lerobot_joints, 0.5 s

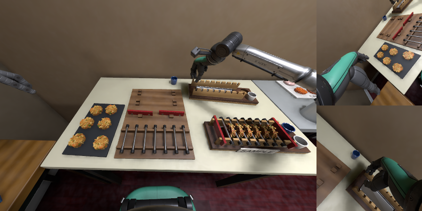R joints 89 52 -76 94 -117 65 -143, 623 -214 107, 1 1 -100, 99 12 1, 22, tips 15 28 124, 24 66 126, 6 65 125, -10 40 66, -21 39 59. L joints 70 123 -48 126 125 -60 -20, 348 397 219, 0 -1 -100, -90 43 0, 96, tips 15 12 123, 21 -106 124, 4 -106 125, -13 -107 122, -28 -104 102. Torso joints 233. Base. Camera 146 0 423, 67 -3 -74, -3 -100 1
{"right_j1.pos": 88.6, "right_j2.pos": 52.3, "right_j3.pos": -76.2, "right_j4.pos": 93.5, "right_j5.pos": -116.5, "right_j6.pos": 65.0, "right_j7.pos": -143.0, "right_grip.pos": 23, "right_thumb_x.pos": 14.6, "right_thumb_y.pos": 28.3, "right_thumb_z.pos": 124.4, "right_index_x.pos": 23.6, "right_index_y.pos": 65.6, "right_index_z.pos": 125.5, "right_middle_x.pos": 6.3, "right_middle_y.pos": 65.4, "right_middle_z.pos": 125.2, "right_ring_x.pos": -9.6, "right_ring_y.pos": 40.3, "right_ring_z.pos": 65.9, "right_little_x.pos": -20.9, "right_little_y.pos": 38.7, "right_little_z.pos": 59.3, "left_j1.pos": 69.9, "left_j2.pos": 123.5, "left_j3.pos": -48.3, "left_j4.pos": 125.7, "left_j5.pos": 124.6, "left_j6.pos": -59.8, "left_j7.pos": -19.6, "left_grip.pos": 100, "left_thumb_x.pos": 15.1, "left_thumb_y.pos": 12.0, "left_thumb_z.pos": 123.1, "left_index_x.pos": 21.1, "left_index_y.pos": -105.7, "left_index_z.pos": 124.2, "left_middle_x.pos": 4.0, "left_middle_y.pos": -106.2, "left_middle_z.pos": 125.3, "left_ring_x.pos": -12.5, "left_ring_y.pos": -106.9, "left_ring_z.pos": 121.5, "left_little_x.pos": -28.1, "left_little_y.pos": -104.4, "left_little_z.pos": 102.2, "t1.pos": 233.2, "forward.pos": 0.0, "left.pos": 0.0, "turn_left.pos": 0.0}

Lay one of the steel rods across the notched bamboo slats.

{"right_j1.pos": 88.5, "right_j2.pos": 52.5, "right_j3.pos": -76.2, "right_j4.pos": 93.6, "right_j5.pos": -116.5, "right_j6.pos": 64.9, "right_j7.pos": -143.1, "right_grip.pos": 23, "right_thumb_x.pos": 14.7, "right_thumb_y.pos": 27.6, "right_thumb_z.pos": 124.6, "right_index_x.pos": 24.0, "right_index_y.pos": 66.0, "right_index_z.pos": 125.5, "right_middle_x.pos": 6.3, "right_middle_y.pos": 65.7, "right_middle_z.pos": 124.7, "right_ring_x.pos": -9.7, "right_ring_y.pos": 40.3, "right_ring_z.pos": 65.5, "right_little_x.pos": -20.7, "right_little_y.pos": 39.1, "right_little_z.pos": 59.1, "left_j1.pos": 69.9, "left_j2.pos": 123.6, "left_j3.pos": -48.2, "left_j4.pos": 125.9, "left_j5.pos": 124.5, "left_j6.pos": -59.7, "left_j7.pos": -19.4, "left_grip.pos": 100, "left_thumb_x.pos": 15.1, "left_thumb_y.pos": 12.0, "left_thumb_z.pos": 123.1, "left_index_x.pos": 21.1, "left_index_y.pos": -105.7, "left_index_z.pos": 124.2, "left_middle_x.pos": 4.0, "left_middle_y.pos": -106.2, "left_middle_z.pos": 125.3, "left_ring_x.pos": -12.5, "left_ring_y.pos": -106.9, "left_ring_z.pos": 121.5, "left_little_x.pos": -28.1, "left_little_y.pos": -104.4, "left_little_z.pos": 102.2, "t1.pos": 233.3, "forward.pos": -23.6, "left.pos": -87.9, "turn_left.pos": 10.3}
